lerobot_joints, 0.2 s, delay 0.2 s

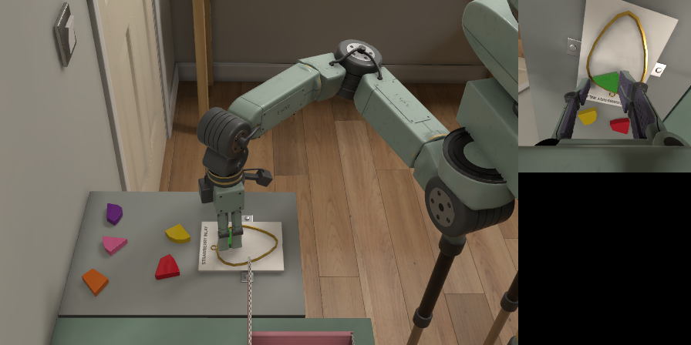R joints 82 96 -80 118 -80 96 -143, 614 -159 37, 0 0 -100, -1 100 0, 48. Torso joints 576. Base. Camera 763 620 942, -19 -70 -69, -97 24 2
{"j1.pos": 82.0, "j2.pos": 95.8, "j3.pos": -79.7, "j4.pos": 118.5, "j5.pos": -80.0, "j6.pos": 96.3, "j7.pos": -143.0, "grip.pos": 40, "t1.pos": 576.5, "forward.pos": 0.0, "left.pos": 0.0, "turn_left.pos": 0.0}

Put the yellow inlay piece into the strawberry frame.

{"j1.pos": 79.6, "j2.pos": 98.4, "j3.pos": -79.4, "j4.pos": 112.7, "j5.pos": -78.2, "j6.pos": 96.6, "j7.pos": -129.5, "grip.pos": 40, "t1.pos": 576.5, "forward.pos": 0.0, "left.pos": 0.0, "turn_left.pos": 0.0}
